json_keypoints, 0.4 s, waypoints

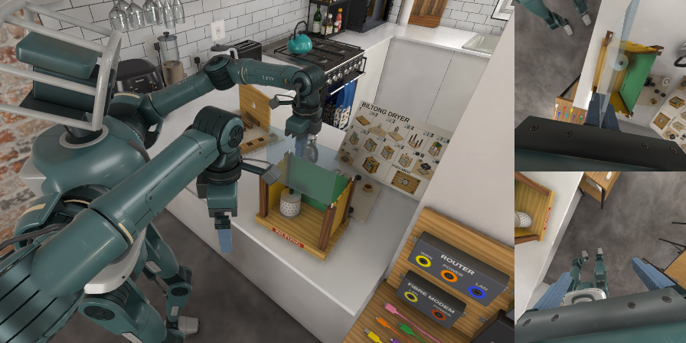R 358 -207 439, 0 0 -100, 0 -100 0, 110. L 548 87 382, 0 0 -100, 62 78 0, 5. Base. Camera 402 -603 899, 3 76 -65, 100 -4 0
{"right": {"points": [357.5, -207.1, 558.7, 357.5, -142.0, 438.8, 357.5, -272.0, 438.7]}, "left": {"points": [548.2, 86.5, 502.2, 555.3, 96.4, 382.2, 540.0, 77.2, 382.2]}, "base": [0.0, 0.0, 0.000]}

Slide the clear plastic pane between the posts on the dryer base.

{"right": {"points": [357.2, -207.1, 558.8, 357.2, -142.0, 438.8, 357.2, -272.0, 438.7]}, "left": {"points": [548.7, 87.4, 355.8, 554.6, 95.6, 235.8, 541.8, 79.8, 235.9]}, "base": [0.1, 0.1, 0.000]}
